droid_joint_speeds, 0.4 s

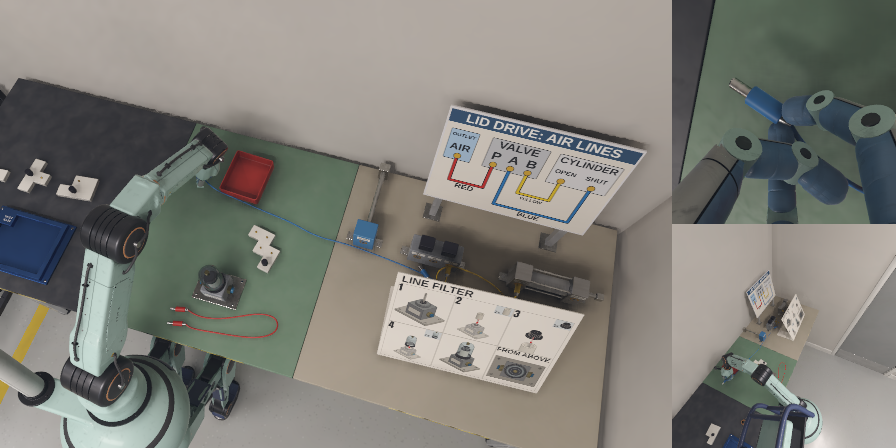R joints 8 29 80 28 61 78, 571 19 42, 10 38 -92, -15 -91 -39, 16, tips 0 28 102, 9 3 142, -10 4 143. Torso joints 154. Base. Camera -14 -581 1408, 37 11 -92, 28 -96 0

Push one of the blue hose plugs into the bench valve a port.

[-0.11, -0.29, 0.08, 0.19, 0.13, 0.18, 0.91, 0.000, 0.000, -0.003, -0.002, -0.006, -0.005, 0.004, -0.004, -0.001, 0.000, 0.000, 0.000, 0.000]
